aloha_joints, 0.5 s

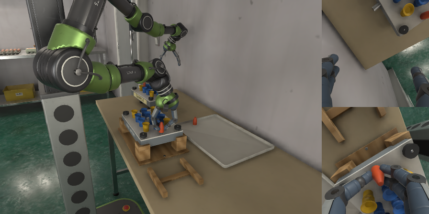R joints -25 -40 125 -27 -68 -120, 230 -186 127, -13 7 -99, -87 48 14, 9, tips 0 -12 144, 12 16 146, -12 13 146. L joints 16 48 40 -35 -109 -62, 647 450 240, 0 0 -100, -77 64 1, 126, tips 0 75 145, 12 -74 147, -12 -74 147. Torso joints 843. Base. Camera -156 -851 535, 45 80 -38, 87 -49 1
[0.285, 0.843, 0.695, -0.608, -1.909, -1.077, 1.00, 0.000, 0.075, 0.145, 0.012, -0.074, 0.147, -0.012, -0.074, 0.147, -0.428, -0.698, 2.189, -0.476, -1.179, -2.093, 0.07, 0.000, -0.012, 0.144, 0.012, 0.016, 0.146, -0.012, 0.013, 0.146, 0.843, 0.000, 0.000, 0.000]

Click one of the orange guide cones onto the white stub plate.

[0.283, 0.855, 0.670, -0.606, -1.900, -1.069, 1.00, 0.000, 0.075, 0.145, 0.012, -0.074, 0.147, -0.012, -0.074, 0.147, -0.413, -0.673, 2.112, -0.479, -1.130, -2.083, 0.00, 0.000, 0.021, 0.123, 0.012, -0.017, 0.127, -0.012, -0.017, 0.128, 0.843, 0.000, 0.000, 0.000]
